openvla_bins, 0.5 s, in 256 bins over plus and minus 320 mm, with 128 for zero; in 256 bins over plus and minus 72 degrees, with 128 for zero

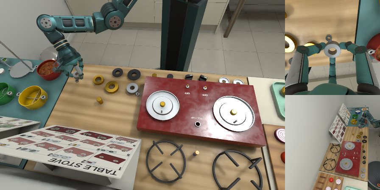R -329 -108 763, 0 55 83, -70 -60 40, 41, tips 0 -29 152, 25 15 152, -24 14 152. Base. Camera 654, -8 -49 -87

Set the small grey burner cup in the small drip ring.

168 136 96 123 139 139 45 128 128 128 128 128 128 128 128 128 128 128 128
